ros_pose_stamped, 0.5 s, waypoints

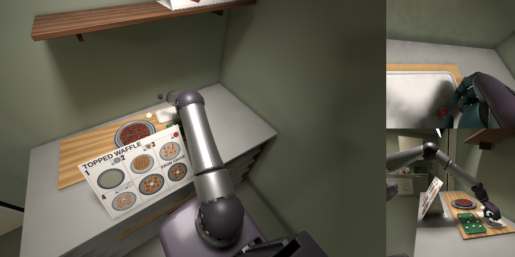R 762 -204 39, 0 0 -100, 67 -74 0, 9, tips 18 30 106, 17 64 108, 7 44 74, -10 40 66, -21 39 59. Base. Camera 11 115 808, 56 -32 -76, -49 -87 0
pose: {position: {x: 0.7625, y: -0.2044, z: 0.0385}, orientation: {x: -0.933, y: -0.360, z: 0.002, w: 0.001}}
gripper: {position: 0.0094}
thumb: {thumb_x: 0.0177, thumb_y: 0.0296, thumb_z: 0.1061}
index: {index_x: 0.0175, index_y: 0.0644, index_z: 0.1083}
middle: {middle_x: 0.0067, middle_y: 0.0437, middle_z: 0.0741}
ring: {ring_x: -0.0095, ring_y: 0.0403, ring_z: 0.0661}
little: {little_x: -0.0209, little_y: 0.0393, little_z: 0.0593}
base: {forward: 0.0000, left: 0.0000, turn_left: 0.000}

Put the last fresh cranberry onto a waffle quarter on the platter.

pose: {position: {x: 0.7626, y: -0.2060, z: 0.0191}, orientation: {x: -0.933, y: -0.359, z: 0.002, w: 0.000}}
gripper: {position: 0.0095}
thumb: {thumb_x: 0.0177, thumb_y: 0.0297, thumb_z: 0.1060}
index: {index_x: 0.0172, index_y: 0.0642, index_z: 0.1081}
middle: {middle_x: 0.0066, middle_y: 0.0438, middle_z: 0.0743}
ring: {ring_x: -0.0096, ring_y: 0.0404, ring_z: 0.0661}
little: {little_x: -0.0208, little_y: 0.0386, little_z: 0.0595}
base: {forward: 0.0000, left: 0.0002, turn_left: 0.000}
